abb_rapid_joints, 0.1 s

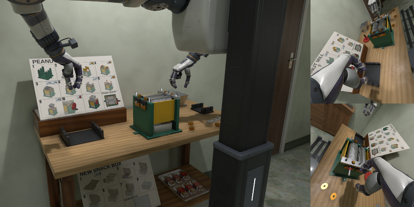R joints 35 58 -61 120 68 -49 -18, 408 -148 995, 1 1 -100, 35 94 1, 40, tips 15 20 124, 23 74 125, 7 75 125, -10 40 65, -21 39 59. L joints 74 92 -98 110 114 -40 -55, 407 388 1049, 0 0 -100, -57 82 0, 17, tips 15 -31 124, 24 -63 126, 7 -63 125, -10 -40 66, -21 -39 60. Torso joints 876. Base. Camera -586 644 1261, 81 -52 -28, -54 -84 1
T_ROB_R: MoveAbsJ [35.2,58.3,-61.2,119.8,68.1,-49.4,-18.5], vmax, fine, tool0;
T_ROB_R: g_MoveTo 39.8;
T_ROB_R: Set_thumb [14.8,19.6,124.1];
T_ROB_R: Set_index [23.3,74.1,125.1];
T_ROB_R: Set_middle [6.5,74.7,125.2];
T_ROB_R: Set_ring [-9.6,40.4,65.4];
T_ROB_R: Set_little [-21.2,39.2,59.0];
T_ROB_L: MoveAbsJ [74.0,92.0,-98.4,110.4,114.1,-39.8,-55.2], vmax, fine, tool0;
T_ROB_L: g_MoveTo 16.9;
T_ROB_L: Set_thumb [15.2,-30.9,124.0];
T_ROB_L: Set_index [23.8,-62.8,125.9];
T_ROB_L: Set_middle [6.7,-62.9,125.5];
T_ROB_L: Set_ring [-9.6,-40.1,66.0];
T_ROB_L: Set_little [-20.9,-38.8,59.7];
Set_torso [876.2];
Set_base [0.0,0.0,0.0];

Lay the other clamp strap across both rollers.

T_ROB_R: MoveAbsJ [32.4,61.0,-60.6,120.2,65.7,-46.0,-15.7], vmax, fine, tool0;
T_ROB_R: g_MoveTo 40.0;
T_ROB_R: Set_thumb [14.9,19.4,124.1];
T_ROB_R: Set_index [23.3,74.2,125.1];
T_ROB_R: Set_middle [6.5,75.0,125.2];
T_ROB_R: Set_ring [-9.6,40.4,65.5];
T_ROB_R: Set_little [-20.9,39.1,59.3];
T_ROB_L: MoveAbsJ [74.0,92.1,-98.4,110.6,113.8,-39.8,-54.9], vmax, fine, tool0;
T_ROB_L: g_MoveTo 16.7;
T_ROB_L: Set_thumb [15.3,-31.6,124.0];
T_ROB_L: Set_middle [6.7,-62.8,125.5];
T_ROB_L: Set_ring [-9.6,-40.2,66.0];
T_ROB_L: Set_little [-20.7,-38.7,59.7];
